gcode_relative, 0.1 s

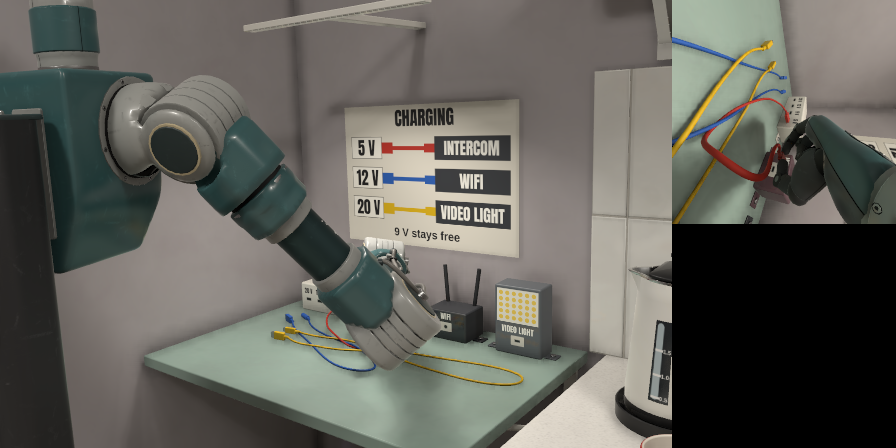R 650 -184 53, 68 -20 -71, 33 94 6, 2, tips 17 34 106, 19 57 108, 7 46 62, -10 43 55, -22 42 50. Base. Camera -595 -589 455, 92 36 -17, 35 -93 -5

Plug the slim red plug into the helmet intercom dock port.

G91 G1 X5.1 Y-2.3 Z-8.1 A-0.4 B0.3 C0.0 S0.0
